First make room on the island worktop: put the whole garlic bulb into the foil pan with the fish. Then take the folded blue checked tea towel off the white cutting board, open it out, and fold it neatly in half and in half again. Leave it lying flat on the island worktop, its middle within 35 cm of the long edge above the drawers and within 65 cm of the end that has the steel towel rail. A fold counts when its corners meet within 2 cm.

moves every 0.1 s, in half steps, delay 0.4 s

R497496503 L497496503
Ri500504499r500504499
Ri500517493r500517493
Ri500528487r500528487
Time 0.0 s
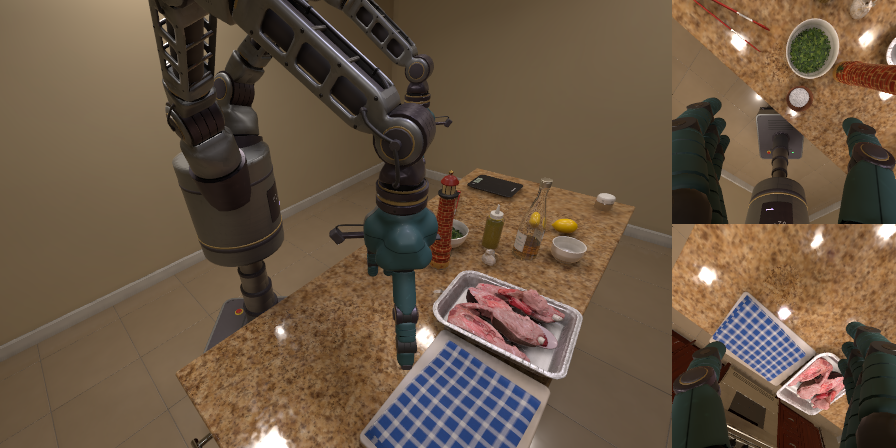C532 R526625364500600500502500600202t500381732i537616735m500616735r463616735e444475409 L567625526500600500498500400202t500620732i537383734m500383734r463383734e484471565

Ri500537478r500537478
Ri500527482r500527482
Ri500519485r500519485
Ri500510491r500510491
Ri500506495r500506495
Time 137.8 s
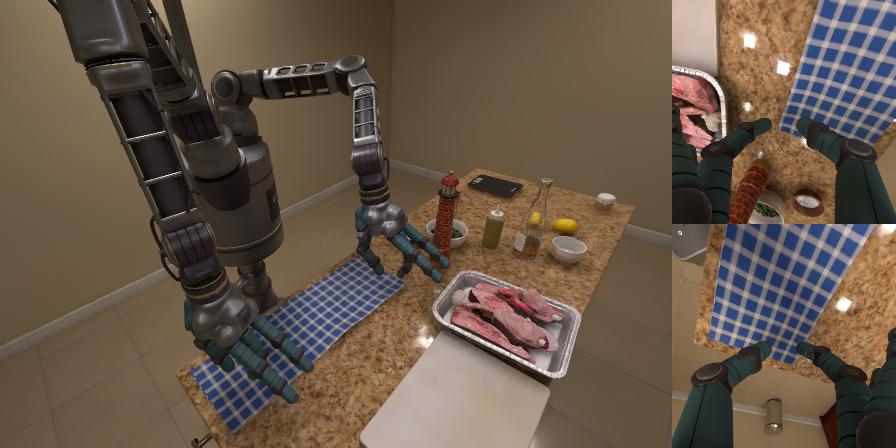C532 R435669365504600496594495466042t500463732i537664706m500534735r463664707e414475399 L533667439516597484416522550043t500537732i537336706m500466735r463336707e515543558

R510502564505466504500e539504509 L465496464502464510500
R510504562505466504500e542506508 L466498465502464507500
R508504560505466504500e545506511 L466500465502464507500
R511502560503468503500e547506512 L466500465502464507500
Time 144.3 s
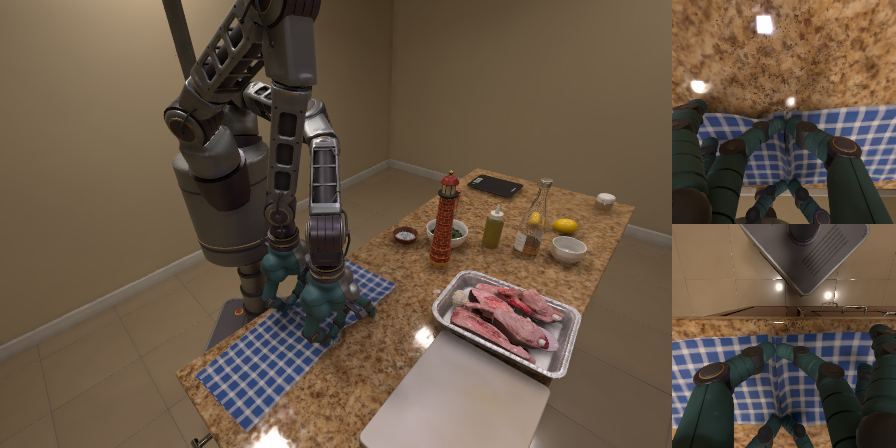C532 R456685431493600505572501570000t500470730i537644721m500498730r463644722e480488429 L487685397494600505428499431000t500517732i537366727m500490735r463367728e480564499

Rr500495502
Rr500495502
Rr500494502
Rr500495502
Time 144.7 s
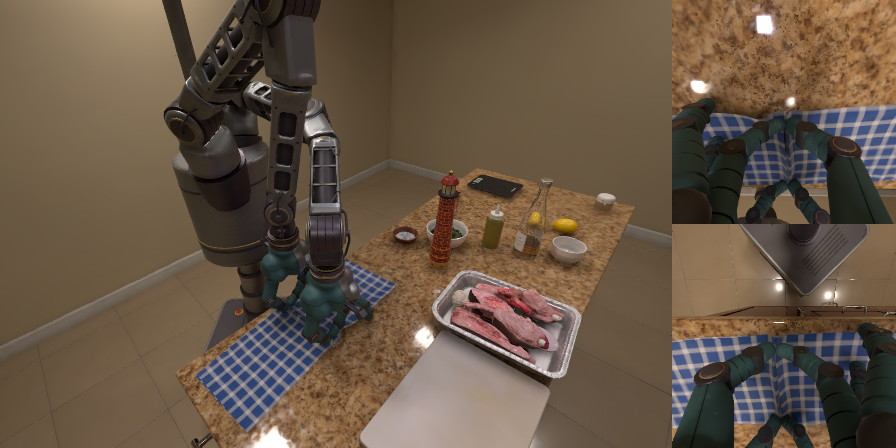C532 R456685431493600505572501570000t500470730i537631729m500497730r463634728e480488429 L487685397494600505428499431000t500517732i537375732m500490735r463374732e480564499

Rm500483491
hold
hold
R499498502 L497496503
R500488503 L497486503
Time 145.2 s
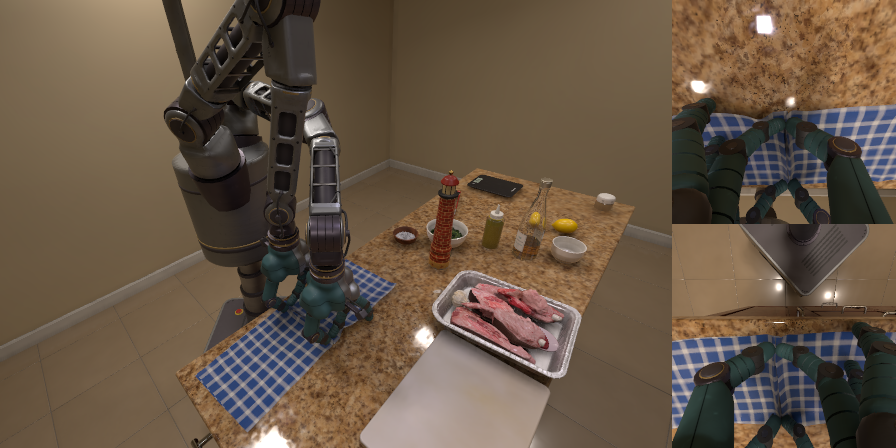C532 R456685431493600506572501570000t500470730i537625732m500497730r463626731e480488429 L487685397495600505428499431000t500517732i537375732m500490735r463376732e480564499

R499470504t500514496 L497466503
R498450506 L497448503
R498442506 L497440503
R499446504t500514495m500482491 L497444503e500482503
R499460504 L497458503
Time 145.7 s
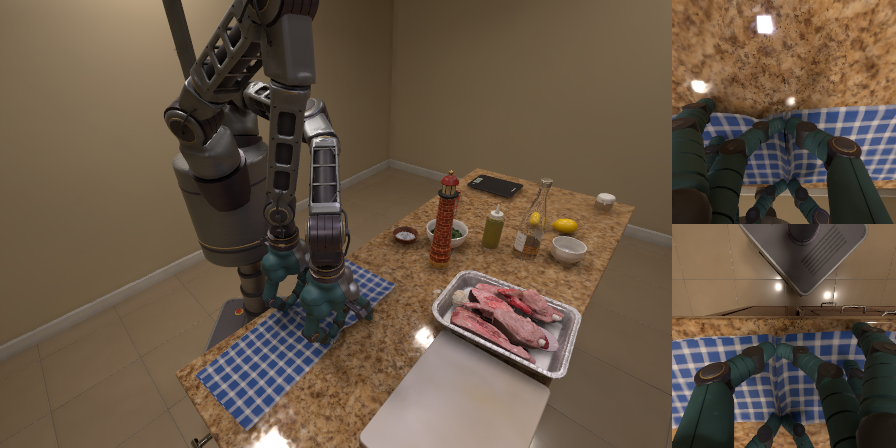C532 R457684431494600506572500570000t500470730i537625732m500497730r463625732e478487429 L487685397495600505428500431000t500517732i537375732m500490735r463376732e480564499

R500474503 L500474503
R500488503 L500488503
hold
hold
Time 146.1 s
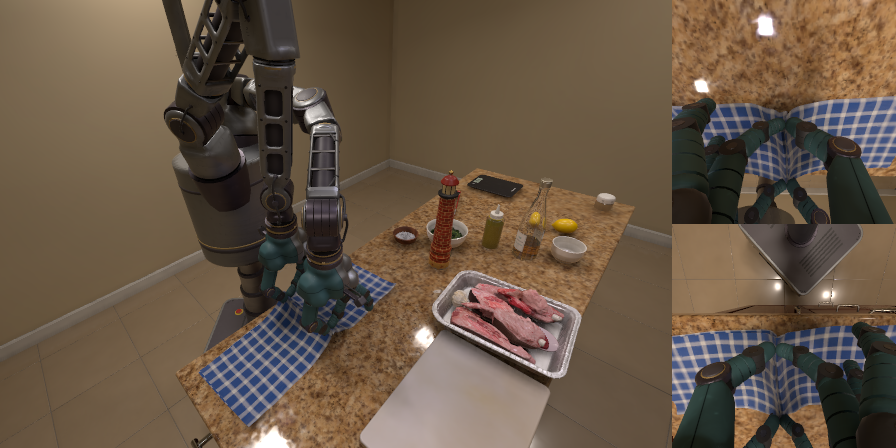C532 R457674431494600506572500570000t500471731i537625732m500497731r463625732e468476429 L487674397495600505428500431000t500517732i537375732m500490735r463376732e483557501

hold
hold
R497496503
hold
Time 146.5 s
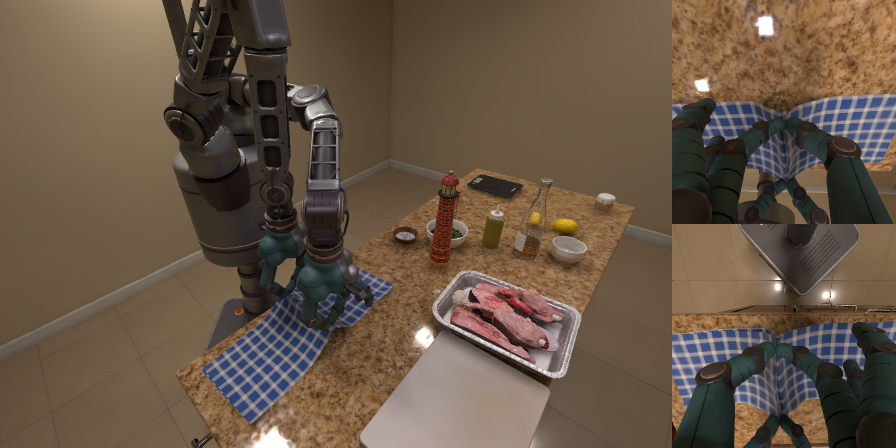C532 R457671431494600506572500570000t500471731i537625732m500497731r463625732e464473429 L487671397495600505428500431000t500517732i537375732m500490735r463376732e483555501

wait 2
R497486503502500501500 L496484502500498500500
R497470503 L497470500
R497446503503498503500 L497446500503498503500
R499428504505498504500 L497426503505500504500
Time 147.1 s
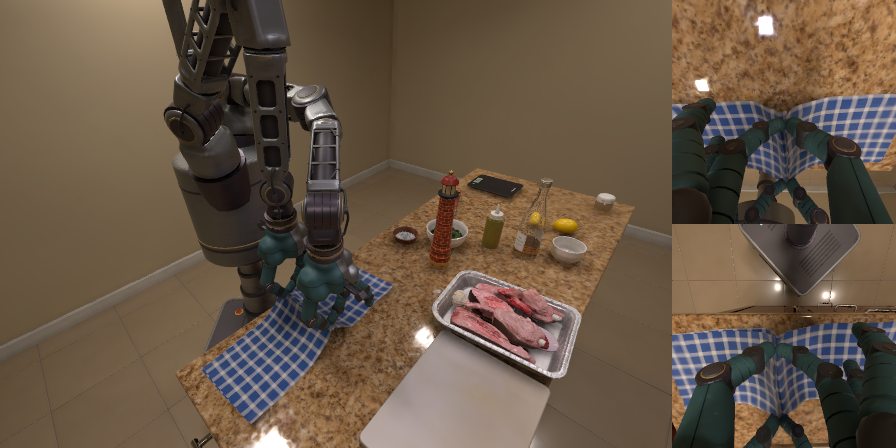C532 R457671431494600506572500570000t500471731i537625732m500497731r463625732e464472428 L487671397495600505428500431000t500517732i537375732m500490735r463376732e483555501

R499414502506500505500 L500410503506500505500
R499408502508500506500 L499406504506498505500e478478480
R500406503509498508500 L502404504506498505500e477482481
R499408504511498506500 L502406507506498505500
